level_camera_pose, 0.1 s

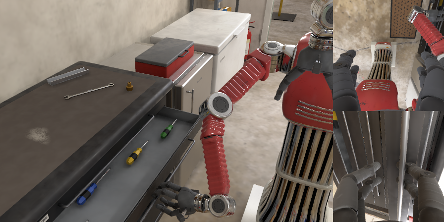R -28 845 784, -86 30 42, -26 -96 13, 32, tips 18 -24 147, 18 24 146, -18 24 146, -18 -24 147. L 383 419 743, 0 100 0, -90 0 44, 126, tips 18 74 147, 18 -74 147, -18 -74 147, -18 74 147. Camera 1558, 0 52 85, 100 0 0
R493711446414530542474404513032t500500500i500500500m500500500r500500500 L596605436500600500410500544126t500500500i500500500m500500500r500500500

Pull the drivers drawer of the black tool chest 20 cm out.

R493711446414530541473405513028i500497499m500495499
